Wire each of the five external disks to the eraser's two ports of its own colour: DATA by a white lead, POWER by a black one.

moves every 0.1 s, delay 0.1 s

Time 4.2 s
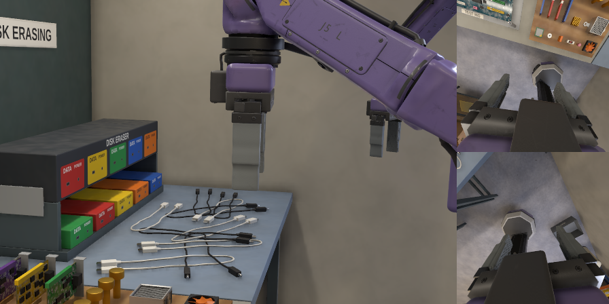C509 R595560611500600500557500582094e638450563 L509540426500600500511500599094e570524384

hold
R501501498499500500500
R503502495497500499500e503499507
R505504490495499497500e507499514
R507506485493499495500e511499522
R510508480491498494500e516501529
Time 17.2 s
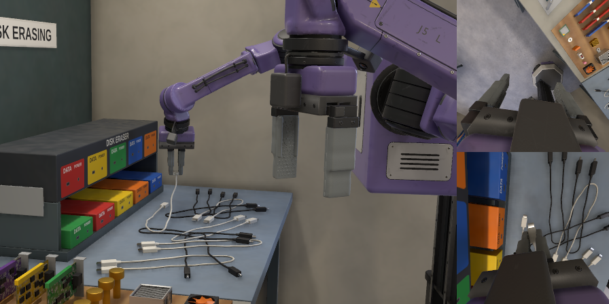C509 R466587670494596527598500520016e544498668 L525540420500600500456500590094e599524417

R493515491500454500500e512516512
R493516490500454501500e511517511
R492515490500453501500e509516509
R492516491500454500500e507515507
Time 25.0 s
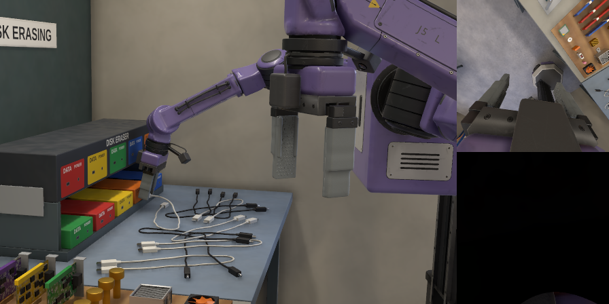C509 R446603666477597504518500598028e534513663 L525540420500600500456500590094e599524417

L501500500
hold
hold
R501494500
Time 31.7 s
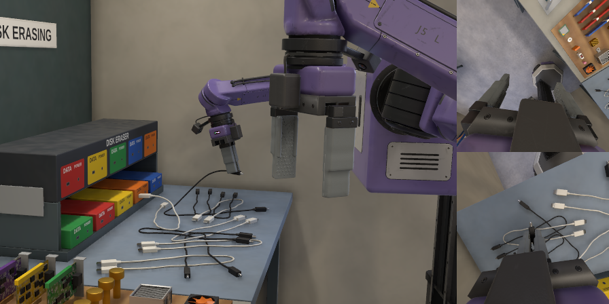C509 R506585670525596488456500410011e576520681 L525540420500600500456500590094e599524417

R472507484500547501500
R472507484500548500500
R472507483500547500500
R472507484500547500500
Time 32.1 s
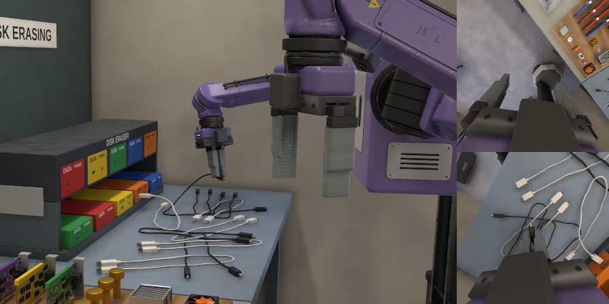C509 R495587664514596476414500449011e570518681 L525540420500600500456500590094e599524417

R471507484500547501500
R471507484500547501500
R472507484500547501500
R472507483500547500500
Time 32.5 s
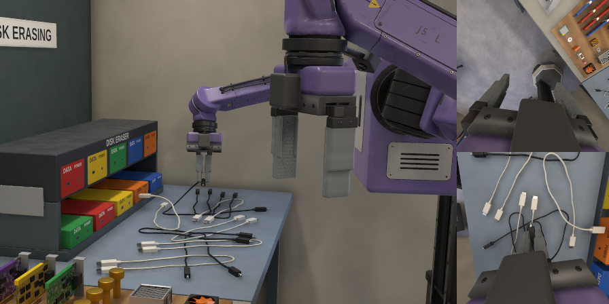C509 R485590659498596472400500506011e567517680 L525540420500600500456500590094e599524417

R472507484500547500500
R472507484500547501500
R471507484500547501500e485499496
R472507483499548501500
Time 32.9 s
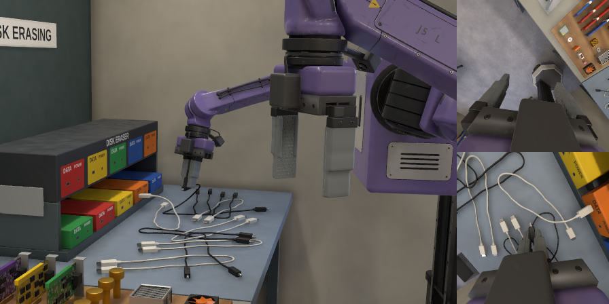C509 R475593653483596478420500560011e564516679 L525540420500600500456500590094e599524417

R472507483499548500500
R472506483500547501500
R472506484500547500500
R471507484500546501500
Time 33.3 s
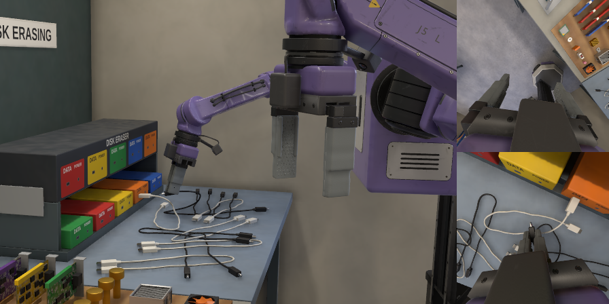C509 R464595647474596491467500594011e555514677 L525540420500600500456500590094e599524417

R470509487500540500500e461494477
R469511491500532500500
R471511497500520500500
R476510500500510501500
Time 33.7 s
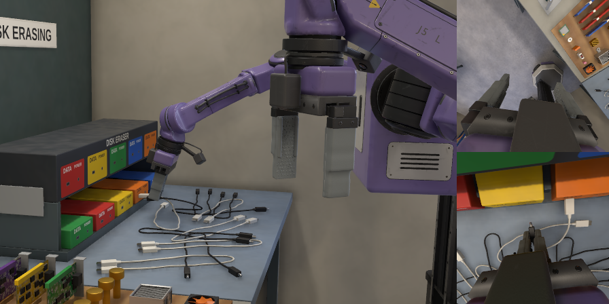C509 R453599643473596504513500599011e542512669 L525540420500600500456500590094e599524417

R484507502500504501500
R492504501
hold
hold
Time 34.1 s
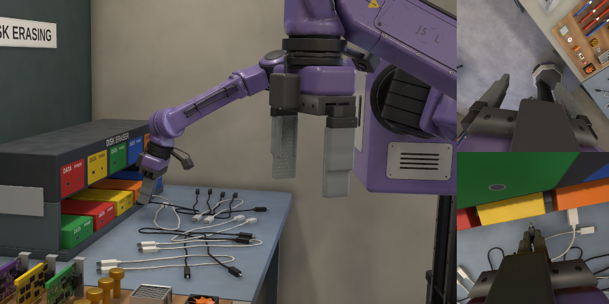C509 R448601644472596505519500598011e535513664 L525540420500600500456500590094e599524417

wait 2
R498501501
R497503501500499499500
R495503500
R494502501
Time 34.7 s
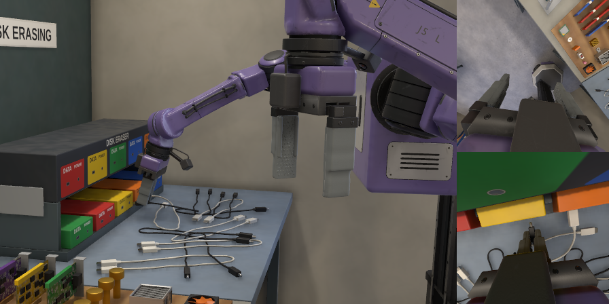C509 R447602644473596505518500598011e535513664 L525540420500600500456500590094e599524417

R493500501
R493500501
R493500501
R493500501
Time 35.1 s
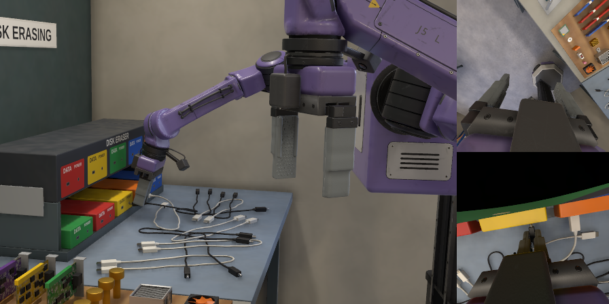C509 R445602644473596505518500598011e533514662 L525540420500600500456500590094e599524417

R492501502
R491502503
R490502503
R488502503
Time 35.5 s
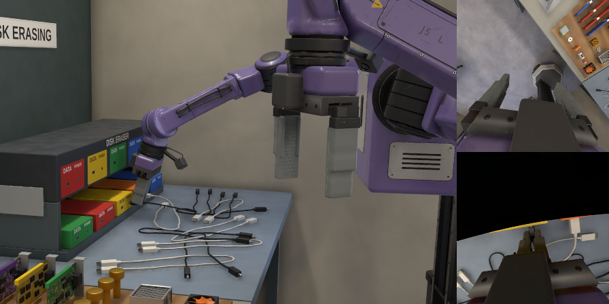C509 R444602644474596505518500598011e532514661 L526540420500600500456500590094e599524417

R486503504
R484503504500501502500
R482503504
R481503505
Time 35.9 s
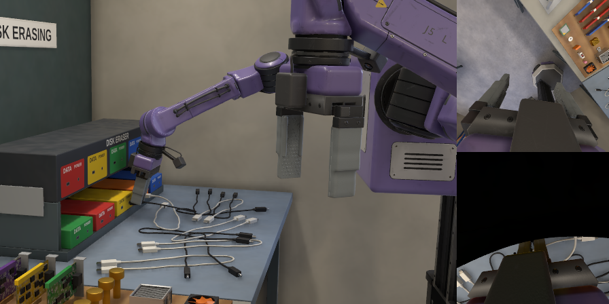C509 R443602644475597504518500598011e530515660 L526540419500600500456500590094e599524417

R479503506
R477503505
R494505502500500500500
hold
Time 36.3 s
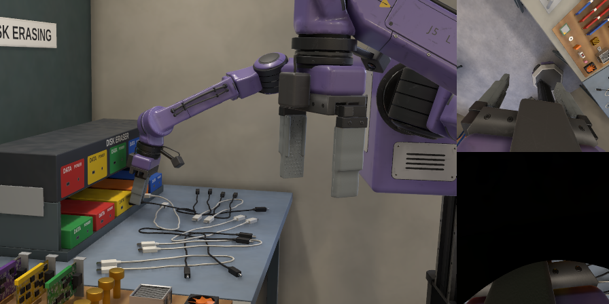C509 R442602644477597504518500598012e529516658 L527540419499600500456499590094e599524417

hold
hold
R496505501
L496500501
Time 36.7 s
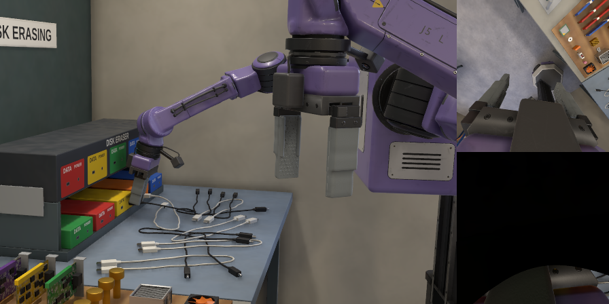C509 R442602644476597504518500598011e529514659 L526540420500600500456500590094e599524417

R496505501500500500512
R498505501
R500504500
hold
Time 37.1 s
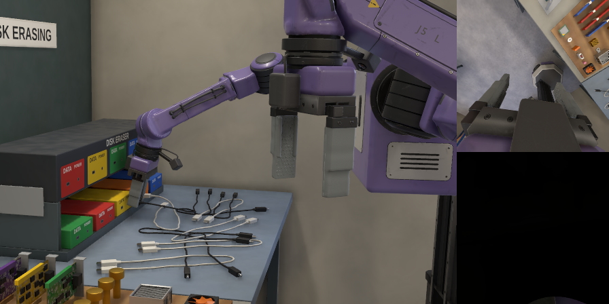C509 R441603645476597504518500598023e529515659 L525540420500600500456500590094e599524417

R503498500 L502500500
hold
hold
hold
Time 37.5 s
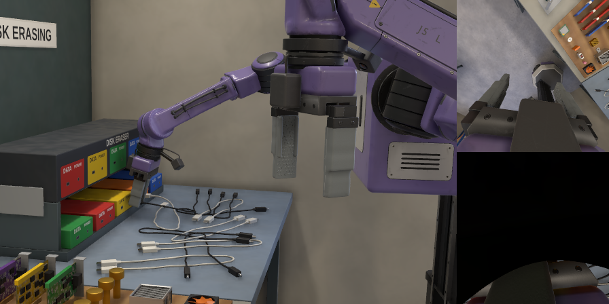C509 R442603645476597504518500598023e530515659 L525540420500600500456500590094e599524417

R499500500
hold
hold
hold
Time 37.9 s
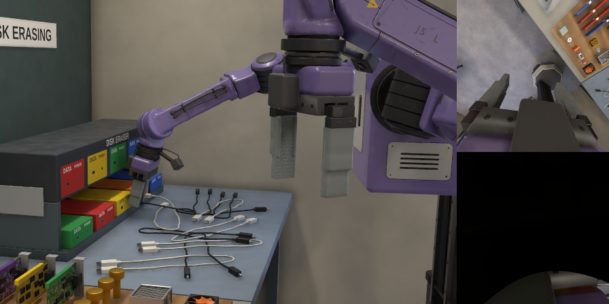C509 R442603645476597504518500598023e530514659 L525540420500600500456500590094e599524417

L500500500
hold
R500498500
R502492499
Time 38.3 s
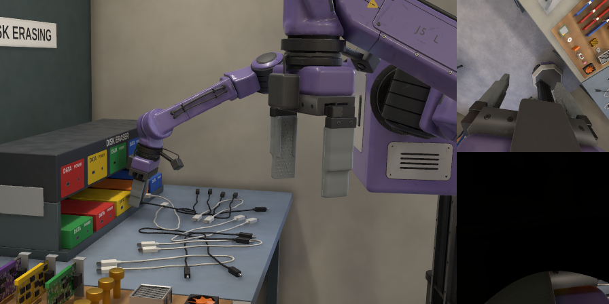C509 R442603645476597504518500598023e530514659 L525540420500600500456500590094e599524417

R506484500
R516472505
R529464512e532484527
R545464523e550489538
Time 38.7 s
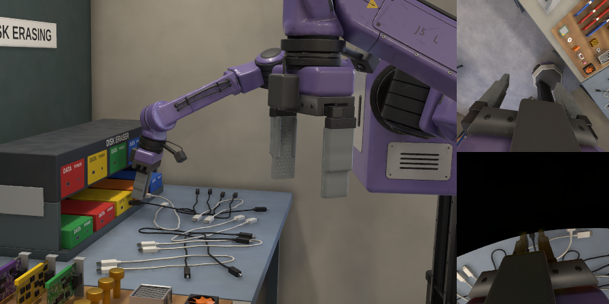C509 R445596645476597504518500598023e532511662 L525540420500600500456500590094e599524417

R558468531
R565472537500501501500
R567473538
R568474538
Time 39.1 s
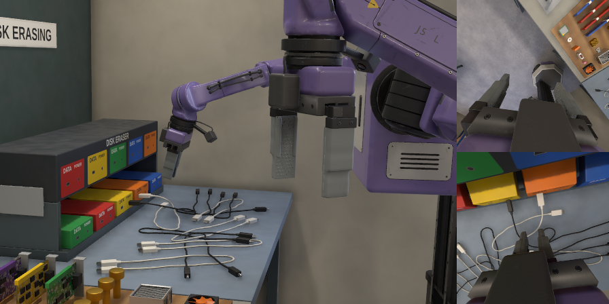C509 R465584656474597505518500598023e554509675 L525540420500600500456500590094e599524417

R567475536500500500500
R562477534
R554480530e559543497
R540485523500501499500e541530494
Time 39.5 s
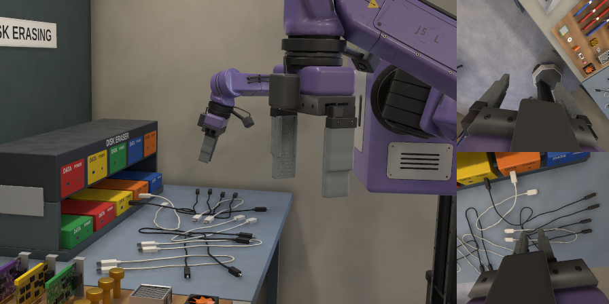C509 R489575668473596504518501598023e583524682 L525540420500600500456500590094e599524417

R528490516e528516495
R516494509e516508497
R508497505
hold
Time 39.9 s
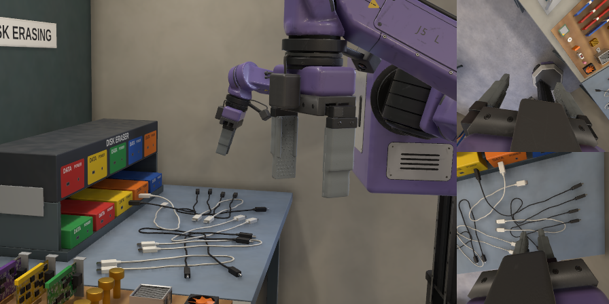C509 R498572673473596505519501598023e595532679 L525540420500600500456500590094e599524417

R501500501500500500500
hold
R500500500
hold
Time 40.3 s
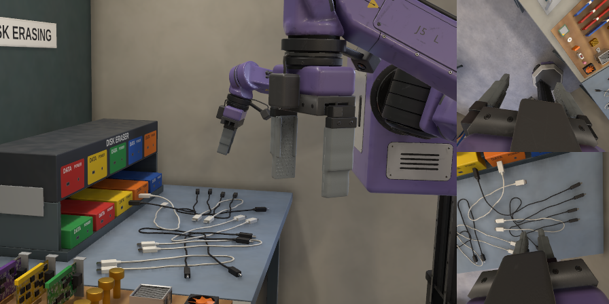C509 R499571673473596505519501598023e596532679 L525540420500600500456500590094e599524417

R499500499 L501500499
B507500499
B515500499
B516500500
hold
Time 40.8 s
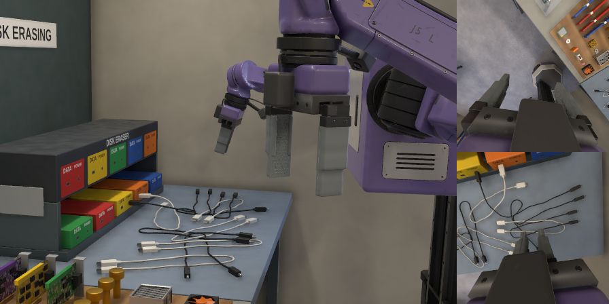C509 R496571674473596505519501598023e593532679 L522540420500600500456500590094e596524417

hold
hold
hold
hold
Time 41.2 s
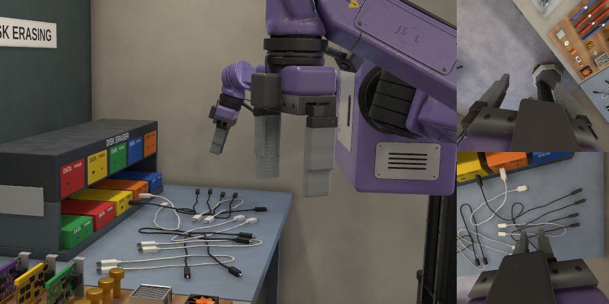C509 R494571674473596505519501598023e591532679 L521540420500600500456500590094e594524417

hold
hold
hold
hold
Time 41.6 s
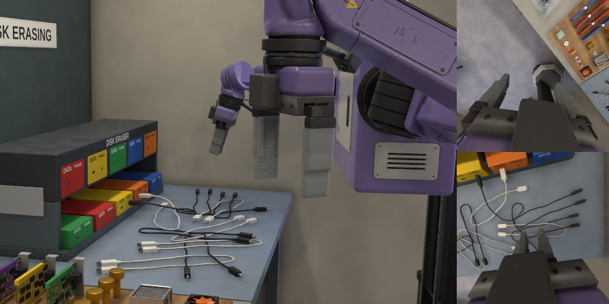C509 R493572674473596505519501598023e591532679 L520540420500600500456500590094e594524417

R502501503500503500500
R502503506500507500500
R504508513500515500500
R507512519500523500500
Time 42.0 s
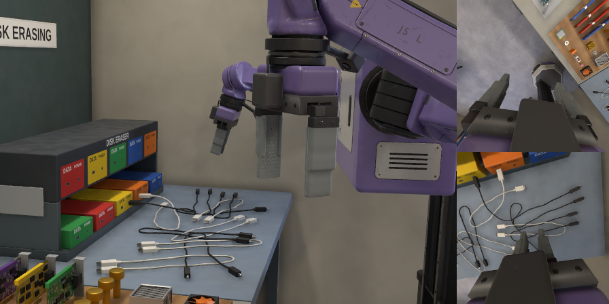C509 R494572675474596506524501597023e591532679 L520540420500600500456500590094e594524417

R511516527500532500500
R514520532500538500500
R515522536500542500500
R515523537501543500500
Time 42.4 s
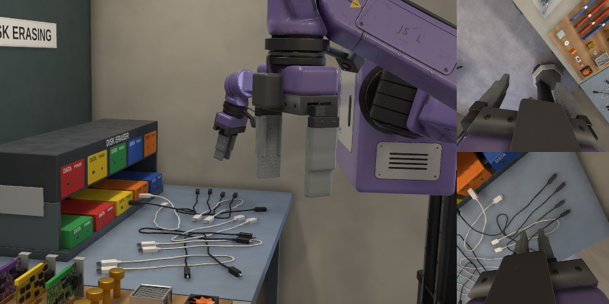C509 R499578684478596515560501580023e594533679 L520540420500600500456500590094e594524417

R514523537501544500500
R515523537501544500500
R514523536500543500500
R514522534500541500500
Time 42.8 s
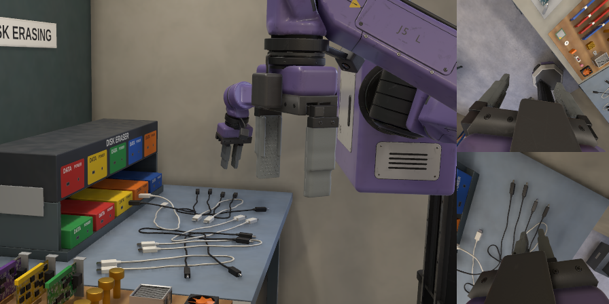C509 R504587698490596525593500537023e594532679 L520540420500600500456500590094e594524417

R512520530501537500500e491498502
R511517526501531500500e490498502
R507516518501521500500
R505515511500513500500
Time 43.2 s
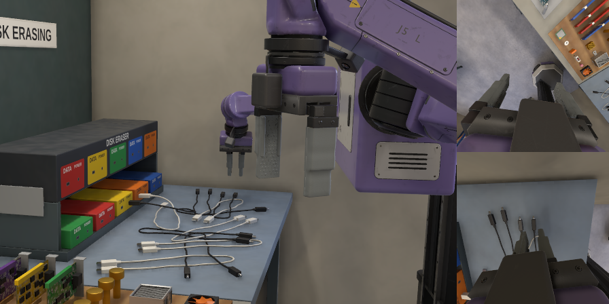C509 R509594708501596527600500494023e591530680 L520540420500600500456500590094e594524417

R502511505500506500500
R501506501
hold
hold
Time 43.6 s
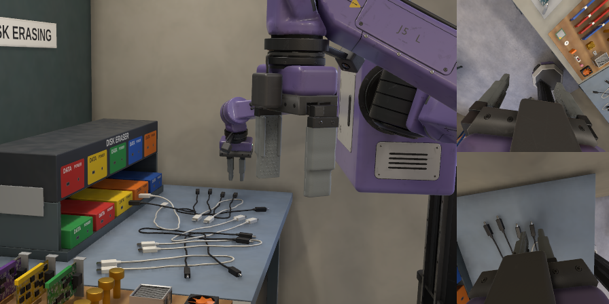C509 R510597710504596527599500486023e589529680 L520540420500600500456500590094e594524417

R500500500
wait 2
R499505500
R499512500500501500500
R499522500
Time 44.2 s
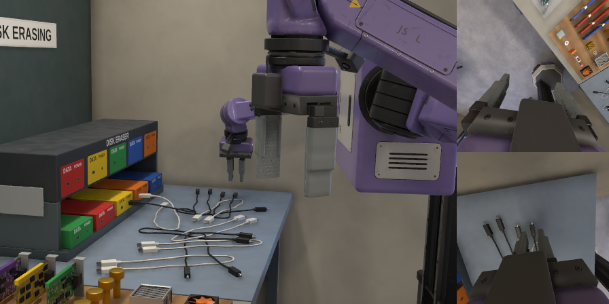C509 R509598710504596527599500486023e589529680 L520540420500600500456500590094e594524417

R499528500
R498527499
R499522500
R500513500
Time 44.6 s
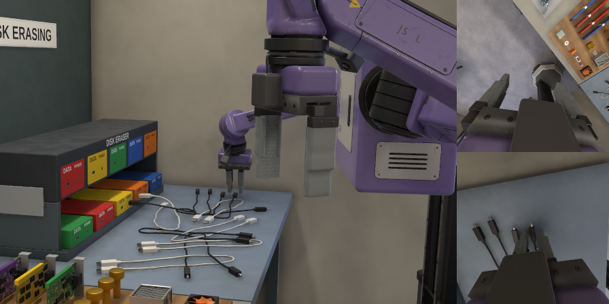C509 R509608710504596527599500485023e585528681 L520540420500600500456500590094e594524417

R500507500
R500502499
R500500499500500500477
hold
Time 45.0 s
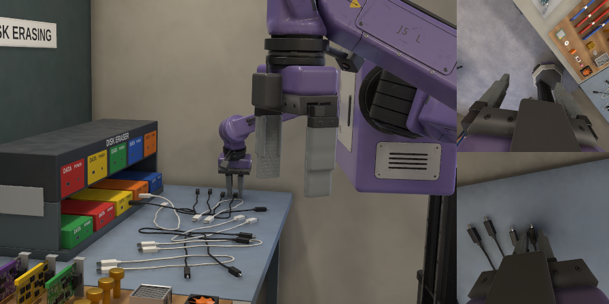C509 R509610710504596527599500485021e584527681 L520540420500600500456500590094e594524417

R500500500
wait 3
R500493500
R500484500
R500469500
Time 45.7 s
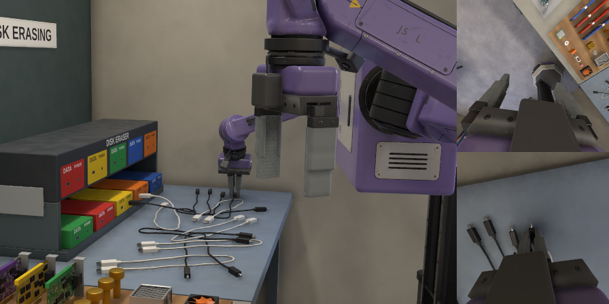C509 R509610710504596527599500485011e584527681 L520540420500600500456500590094e594524417

R498458500500498500500
R489459499500488500500
R477469499500476500500
R466485499500465499500
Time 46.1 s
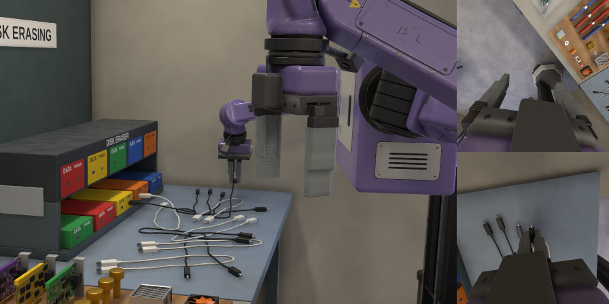C509 R508597710502596527599501489011e588529681 L520540420500600500456500590094e594524417

R459497499501458499500
R457504498500455500500
R456506498500453501500
R456506498500453501500
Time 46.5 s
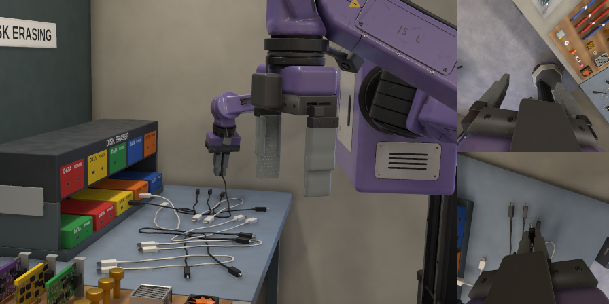C509 R495594709491596526593499536011e581525682 L520540420500600500456500590094e594524417

R456507497500453501500
R457506498500454501500
R457507498500455501500
R458508500500462501500
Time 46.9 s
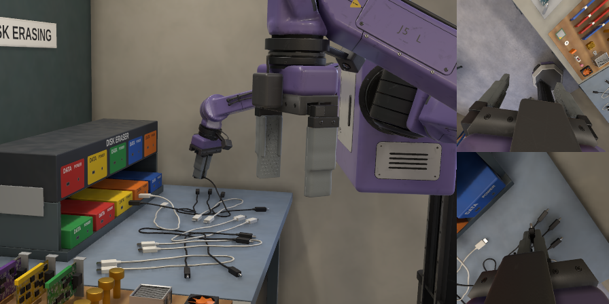C509 R479596709478596516558500581011e569519681 L520540420500600500456500590094e594524417

R459510501500470501500
R465511502500482501500
R472511502500491501500
R483508502
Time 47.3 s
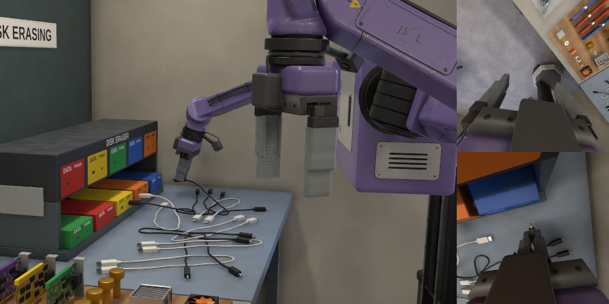C509 R465600709473596506522500598011e552516677 L520540420500600500456500590094e594524417

R492504502
R498501501501500500500
hold
hold
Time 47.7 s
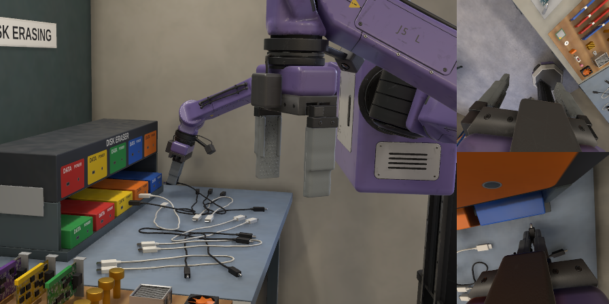C509 R460602710473596505519500598011e546517675 L520540420500600500456500590094e594524417

hold
hold
R498501500
R495501500499500500500
R493501500
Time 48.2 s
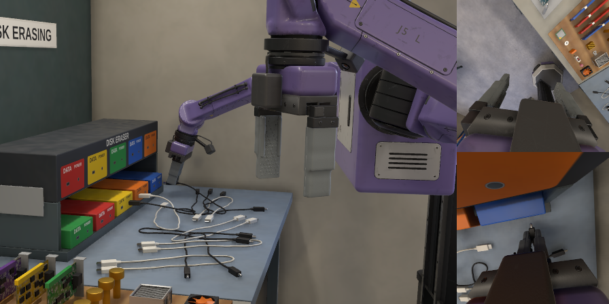C509 R460602710473596506519500598011e546517675 L520540420500600500456500590094e594524417

R493501501
R493500501
R494500502
R494500501
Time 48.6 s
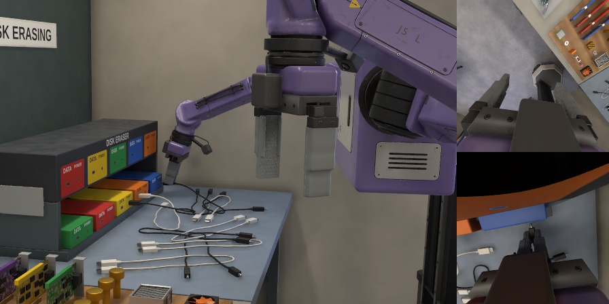C509 R457602710473596505519500598011e542518673 L520540420500600500456500590094e594524417

R493500501
R493500502
R492501502
R491501502
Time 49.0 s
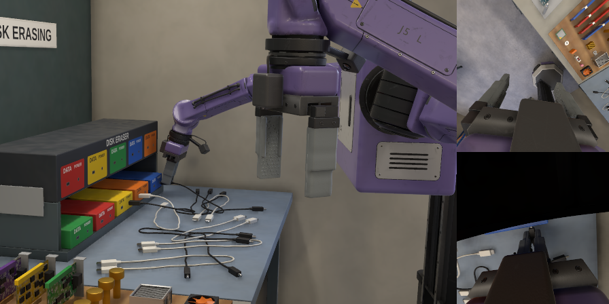C509 R456602711473596505519501598011e539520671 L520540420500600500456500590094e594524417

R490501502
R489501502
R489501503
R487501503
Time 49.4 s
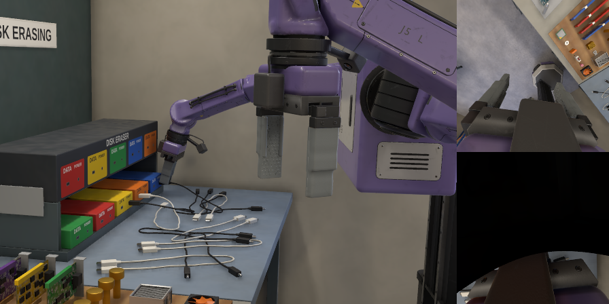C509 R454602711474597504519500598011e537521669 L521540420500600500456500590094e594524417

R485501503
R482501503501501502500
R480501504 L496500502
R477501504
